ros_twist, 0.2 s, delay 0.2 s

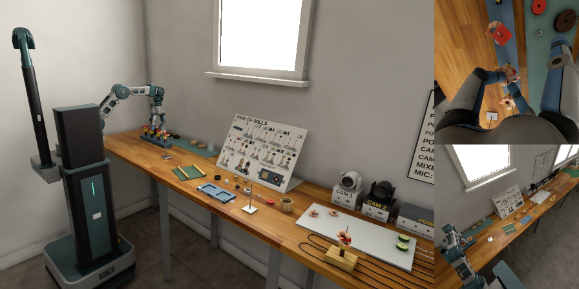R 13 -629 999, 7 2 -100, -82 -57 -7, 13, tips 0 -17 157, 110 0 149, 0 16 157, -111 0 148. Base. Camera -1679 566 1558, 63 -70 -33, -74 -67 2

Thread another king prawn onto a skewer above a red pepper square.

twist: {linear: {x: 0.002, y: 0.002, z: -0.023}, angular: {x: 0.00, y: 0.00, z: 0.00}}
gripper: {position: 0.000}
thumb: {thumb_x: 0.000, thumb_y: 0.000, thumb_z: 0.000}
index: {index_x: -0.007, index_y: 0.000, index_z: 0.009}
middle: {middle_x: 0.000, middle_y: -0.003, middle_z: 0.000}
ring: {ring_x: 0.010, ring_y: 0.000, ring_z: 0.004}
cmd_vel: {linear: {x: 0.000, y: 0.000}, angular: {z: 0.00}}
